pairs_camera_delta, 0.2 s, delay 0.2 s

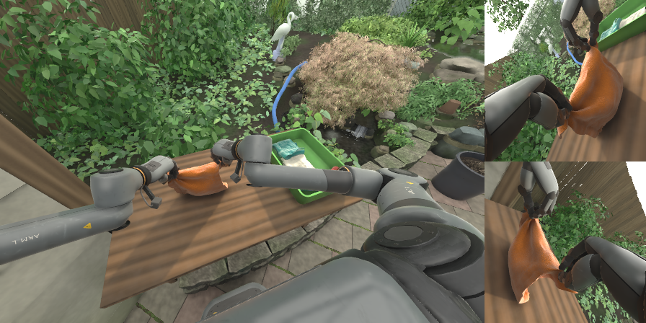R -75 3 607, -11 43 90, -81 -56 17, 1, tips 19 42 121, 25 60 125, 6 59 124, -13 54 121. L -253 56 578, -10 42 90, -37 82 -43, 0, tips 16 -48 119, 24 -55 124, 6 -59 125, -13 -53 121. Base. Camera 681, 0 -68 -73

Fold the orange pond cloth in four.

R: position x=-12 y=-49 z=-2 rotation rx=+6.0 ry=-0.6 rz=+3.3 grip=-1 thumb thumb_x=+1 thumb_y=+18 thumb_z=-8 index index_x=-1 index_y=-14 index_z=-6 middle middle_x=+0 middle_y=-7 middle_z=-3 ring ring_x=+0 ring_y=+0 ring_z=+0 | L: position x=-13 y=-46 z=+1 rotation rx=+6.4 ry=-2.1 rz=+1.2 thumb thumb_x=+3 thumb_y=-13 thumb_z=-6 index index_x=-1 index_y=+12 index_z=-5 middle middle_x=+0 middle_y=+7 middle_z=-4 ring ring_x=+0 ring_y=+0 ring_z=+0 | base forward=+0 left=+0 turn_left=+0.0
